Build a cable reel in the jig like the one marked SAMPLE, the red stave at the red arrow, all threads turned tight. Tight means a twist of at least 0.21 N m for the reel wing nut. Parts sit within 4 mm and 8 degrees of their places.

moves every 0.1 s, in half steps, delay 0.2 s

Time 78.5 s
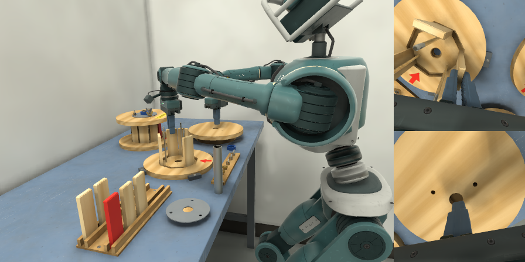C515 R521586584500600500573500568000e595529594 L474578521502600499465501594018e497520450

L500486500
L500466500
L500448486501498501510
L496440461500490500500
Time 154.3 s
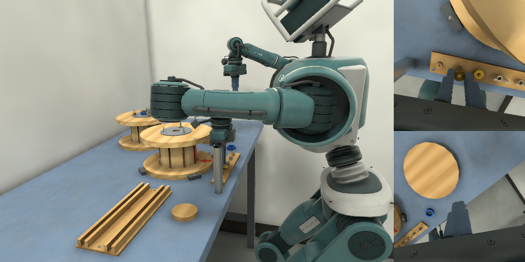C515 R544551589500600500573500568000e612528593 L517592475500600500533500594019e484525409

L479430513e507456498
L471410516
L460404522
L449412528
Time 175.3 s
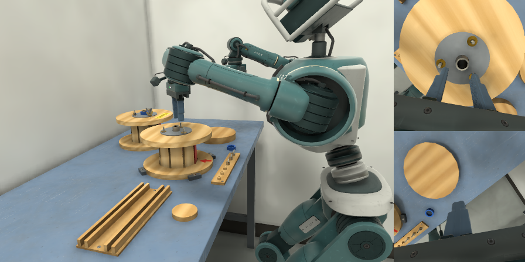C515 R544551589500600500573500568000e612528593 L488560508500600499471501596039e492507433

L587518518500536500500e509496520
L588522520500536500500
L587530518500536500500
L587544518501536499500
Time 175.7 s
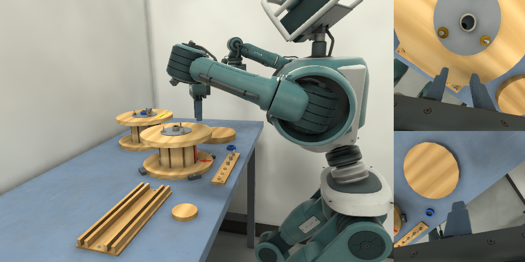C515 R544551589500600500573500568000e612528593 L504563511499600499494501600039e494507437

L580558517501532499500
L571572515499528499500
L561582514500526500500
L554588512500522500500
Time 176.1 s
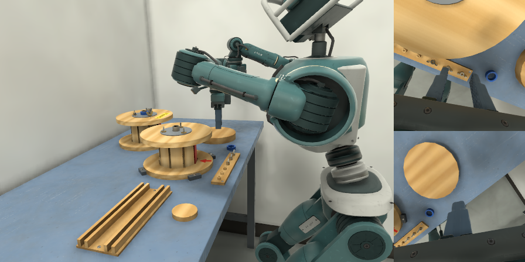C515 R544551589500600500573500568000e612528593 L524578515500600499522501598039e496512445

L543576510500518500500
L530556506501514499500
L517532502
L507512501500502500500
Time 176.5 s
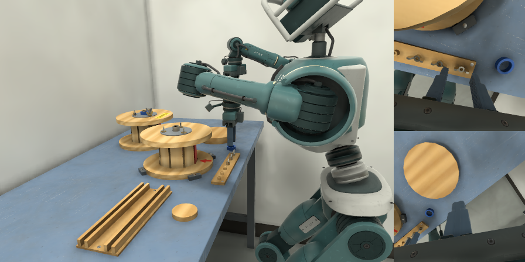C515 R544551589500600500573500568000e612528593 L533593517500600500534500594039e498521452

hold
hold
hold
L499514501500500500497
L497528503
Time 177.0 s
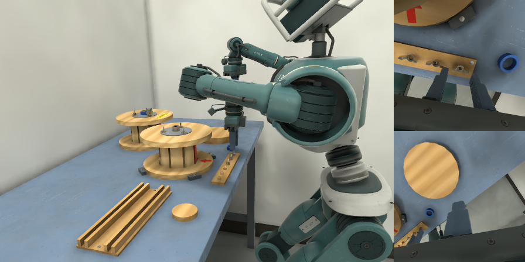C515 R544551589500600500573500568000e612528593 L533593517500600500534500594039e498521453

L497532503
L499526501
L500516500
hold
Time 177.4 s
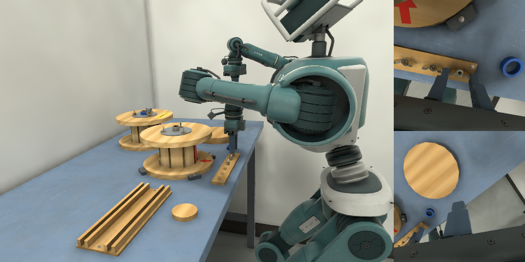C515 R544551589500600500573500568000e612528593 L533599518500600500534500594036e498525454

hold
L500500500500500500464
hold
hold
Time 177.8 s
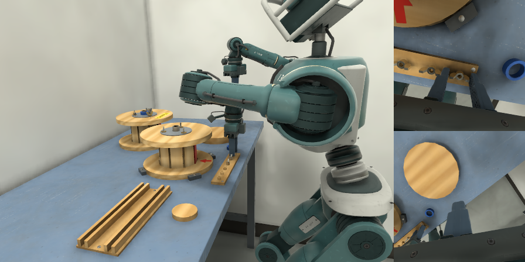C515 R544551589500600500573500568000e612528593 L533600518500600500534500594036e498525454

hold
hold
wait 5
L500480500500498500500
L497458500500492500500
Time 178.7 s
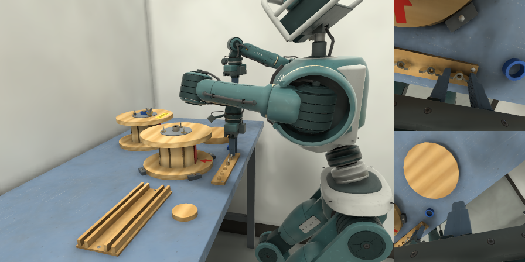C515 R544551589500600500573500568000e612528593 L533600518500600500534500594031e498525454

L484438499500468500500e500458489
L470426500501442499500
L460422498501424499500
L458426499500414500500
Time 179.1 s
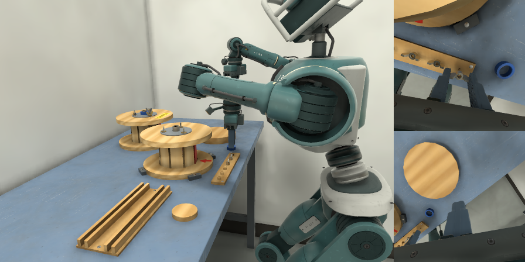C515 R544551589500600500573500568000e612528593 L528585518500600500503500600031e498517451

L456430500500412500500
L456432500500412500500
L455446499500412500500
L455462499500412500500
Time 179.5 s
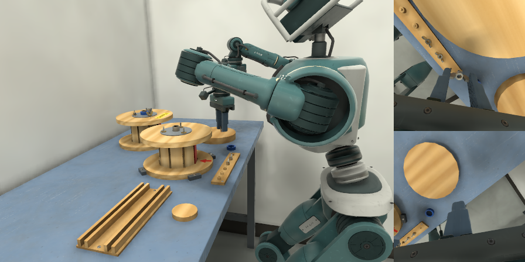C515 R544551589500600500573500568000e612528593 L518570517500600500440500580031e498508446

L455476499500412500500
L455484499501412501500e504478490
L455488499501412501500e505478491
L456488500503412500500
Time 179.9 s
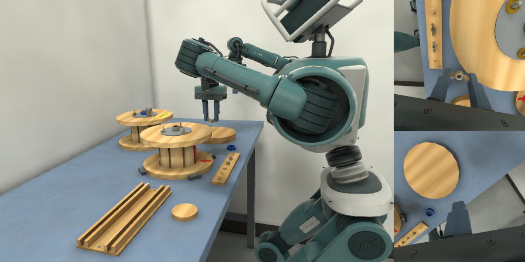C515 R544551589500600500573500568000e612528593 L509566517500600499406500533031e498503443

L456488500501412499500
L455488499500410500500
L455488499500410500500
L455488499501412501500
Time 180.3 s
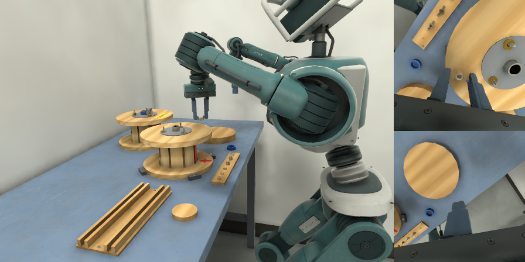C515 R544551589500600500573500568000e612528593 L499563517500600500406500466031e499500442

L453490497501410501500
L456490500500412500500
L459494500500416500500e510492510
L462500500500422500500
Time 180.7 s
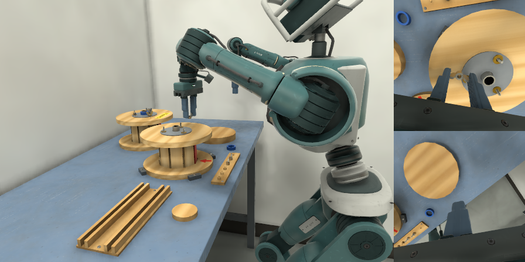C515 R544551589500600500573500568000e612528593 L488560517500600500455500410031e500499443

L472510498500444500500
L483518498500468500500
L492514500501486501500
hold
